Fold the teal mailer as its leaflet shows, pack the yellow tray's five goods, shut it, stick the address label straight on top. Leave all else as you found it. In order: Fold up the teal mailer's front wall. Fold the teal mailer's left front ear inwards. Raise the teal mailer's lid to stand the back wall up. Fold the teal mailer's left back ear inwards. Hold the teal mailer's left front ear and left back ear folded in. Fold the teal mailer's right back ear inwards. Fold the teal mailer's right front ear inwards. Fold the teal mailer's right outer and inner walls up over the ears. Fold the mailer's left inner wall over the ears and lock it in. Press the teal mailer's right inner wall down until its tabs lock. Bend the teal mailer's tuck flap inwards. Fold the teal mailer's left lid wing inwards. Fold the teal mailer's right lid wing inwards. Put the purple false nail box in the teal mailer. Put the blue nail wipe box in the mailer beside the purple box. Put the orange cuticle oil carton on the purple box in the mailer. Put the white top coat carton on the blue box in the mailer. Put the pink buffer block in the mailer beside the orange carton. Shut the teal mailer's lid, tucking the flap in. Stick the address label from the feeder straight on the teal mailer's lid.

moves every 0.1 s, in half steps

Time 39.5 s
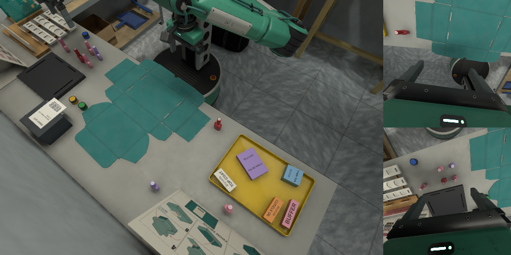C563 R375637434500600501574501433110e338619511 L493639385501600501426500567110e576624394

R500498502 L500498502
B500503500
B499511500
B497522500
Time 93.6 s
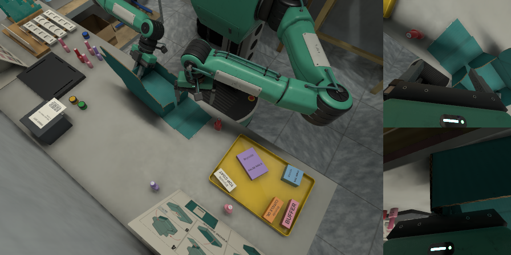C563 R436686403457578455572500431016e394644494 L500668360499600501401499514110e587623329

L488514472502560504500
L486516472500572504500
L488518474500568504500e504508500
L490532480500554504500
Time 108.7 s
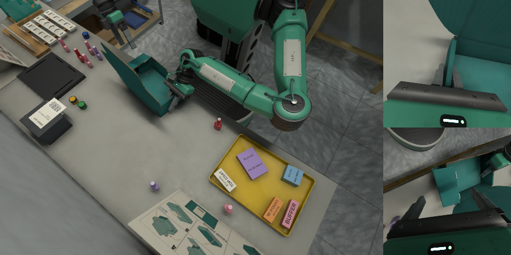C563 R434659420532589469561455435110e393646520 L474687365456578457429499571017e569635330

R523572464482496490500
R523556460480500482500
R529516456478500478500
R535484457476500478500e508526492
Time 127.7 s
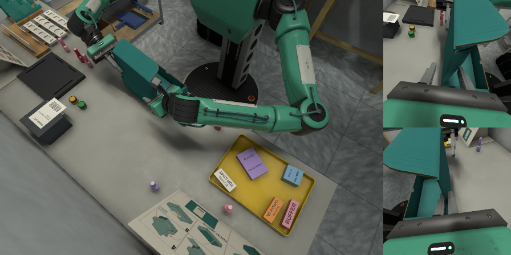C563 R433659389565552445435501424006e395654510 L463659362441553561571499570060e587645331

L569490439502486498500e574486503
L575494433506472494500
L573502441510448486500
L573510447514428480503
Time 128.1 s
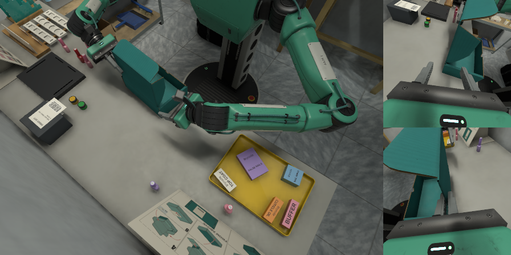C563 R433659389565552445435501424006e395654510 L478659348430554547551492586066e608640333

L575512447516418478500
L579512445516414476504
L579512447516416476500
L579512447518418478503
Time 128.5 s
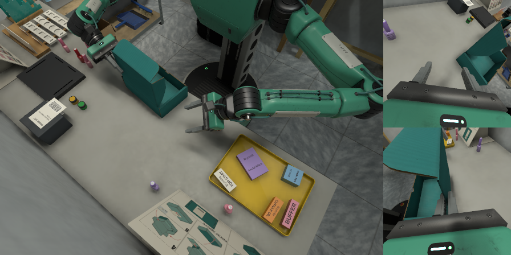C563 R434659389565552445435501424006e395654510 L495662336424564506488477596073e630632341

L585514445518414478500
L589514447516412476504
L591514447516412476500e514486508
L593514447518412476503e502486500
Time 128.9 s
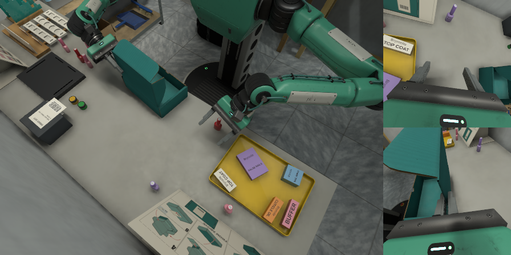C563 R434659389565552445435501424006e395654510 L515665324444578470428473564080e638628345

Re498494496 L595514451518412476500
L597514454518412474504
L597514458518414474500
L593512461516416476503
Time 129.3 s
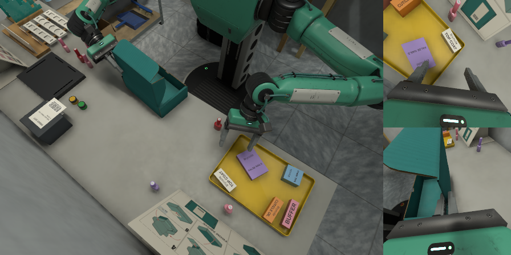C563 R434659389565552445435501424006e395653510 L536668313485589457401484502087e637627345

L580510469514426478500
L562506479512442482504
L542504487510462488500
L522502494506478492500
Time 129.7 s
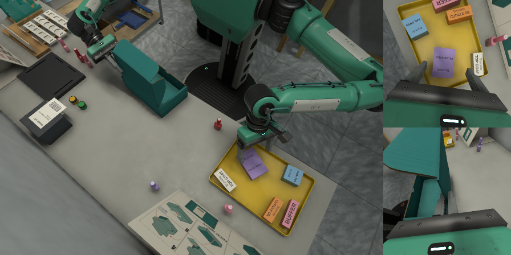C563 R434659389565552445435501424006e395653510 L551670308514593465409498458094e634627343

L508498500
L502498502
L502498502500500500500
hold
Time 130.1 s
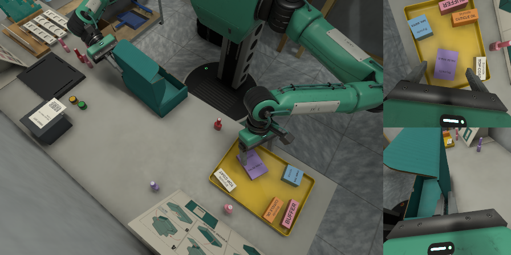C563 R434659389565552445435501424006e395653510 L552670307517593467411500454094e634627342

L500510502
L500536500
L502554500500498500500
L502558500
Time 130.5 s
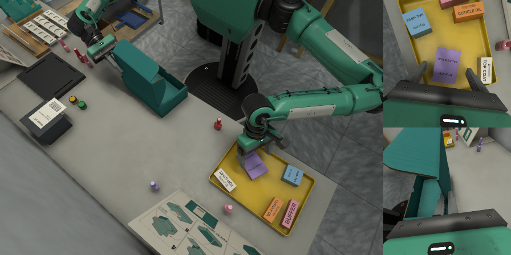C563 R434659389565552445435501424006e395653510 L552679307517593467412500453094e634629343

L500554502
L500548502
L500534502500500500470
L500516502
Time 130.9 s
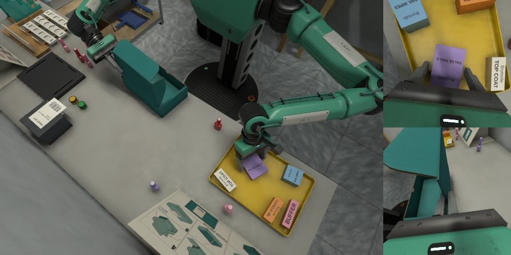C563 R434659389565552445435501424006e395653510 L552689307518593467412500453075e634631343

hold
hold
L500482502
L500452502
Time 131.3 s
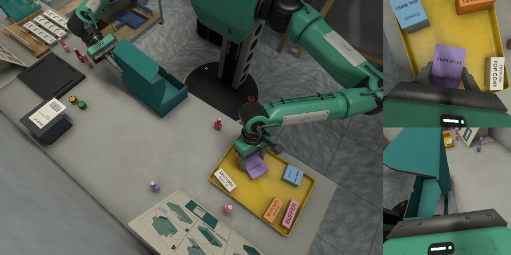C563 R434659389565552445435501424006e395653510 L552686307518593467412500453068e634631343

L498424506498502500495e500482498
L492410514498506500500e492476494
L478418530500512500500
L455444553500522500500
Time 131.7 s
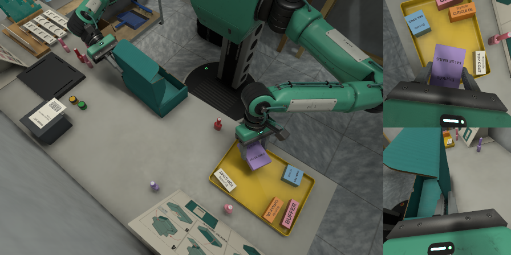C563 R434659389565552445435501424006e395654510 L548669312515593465408499460068e633627342

L431470581500534498500
L410484603500544498500
L398488614500550500500e415496463
L396490620500552500500
